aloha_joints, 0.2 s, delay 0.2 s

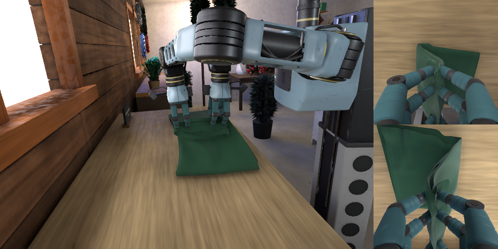R joints 92 11 -89 113 88 -91 -1, 330 44 167, 7 2 -100, -22 98 0, 3, tips 19 -11 129, 19 8 128, -19 7 128, -19 -9 128. L joints 104 29 -103 98 -75 83 -11, 450 70 168, -7 -2 -100, 21 -98 0, 4, tips 18 11 129, 19 -9 128, -19 -9 128, -19 8 128. Torso joints 682. Base. Camera 328 810 412, 13 -94 -31, -99 -12 -6
[1.810, 0.498, -1.796, 1.705, -1.306, 1.444, -0.196, 0.03, 0.018, 0.011, 0.129, 0.019, -0.009, 0.128, -0.019, -0.009, 0.128, -0.019, 0.008, 0.128, 1.612, 0.196, -1.547, 1.972, 1.542, -1.585, -0.015, 0.03, 0.019, -0.011, 0.129, 0.019, 0.008, 0.128, -0.019, 0.007, 0.128, -0.019, -0.009, 0.128, 0.682, 0.000, 0.000, 0.000]

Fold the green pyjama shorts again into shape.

[1.812, 0.513, -1.796, 1.718, -1.308, 1.442, -0.198, 0.00, 0.018, -0.006, 0.120, 0.019, 0.016, 0.114, -0.019, 0.016, 0.114, -0.019, -0.016, 0.114, 1.614, 0.182, -1.548, 1.963, 1.544, -1.588, -0.010, 0.00, 0.019, 0.006, 0.120, 0.019, -0.015, 0.114, -0.019, -0.017, 0.113, -0.019, 0.016, 0.113, 0.682, 0.014, -0.063, 0.000]
